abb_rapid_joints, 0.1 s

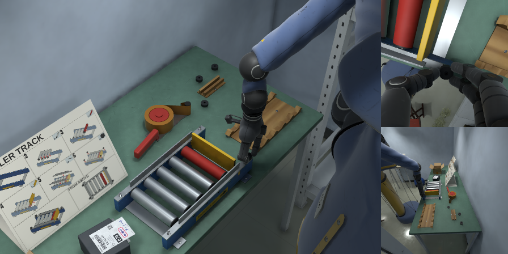R joints 43 97 -86 125 -51 -19 -145, 327 -607 94, -1 0 -100, -22 -98 0, 19, tips 0 -20 176, 15 21 178, -15 20 178. Torso joints 888. Base. Camera 281 603 1460, 14 -68 -72, -98 -20 1
MoveAbsJ [43.1,96.9,-85.7,125.3,-51.4,-18.9,-145.0], vmax, fine, tool0;
g_MoveTo 18.7;
Set_thumb [0.0,-20.4,175.7];
Set_index [15.2,21.3,177.6];
Set_middle [-15.2,20.3,178.0];
Set_torso [888.3];
Set_base [0.0,0.0,0.0];

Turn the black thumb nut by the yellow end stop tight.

MoveAbsJ [42.9,96.8,-85.3,125.2,-51.5,-18.6,-131.0], vmax, fine, tool0;
g_MoveTo 3.7;
Set_thumb [0.0,-8.1,170.7];
Set_index [15.2,9.6,174.0];
Set_middle [-15.2,8.7,173.4];
Set_base [0.0,0.2,0.0];
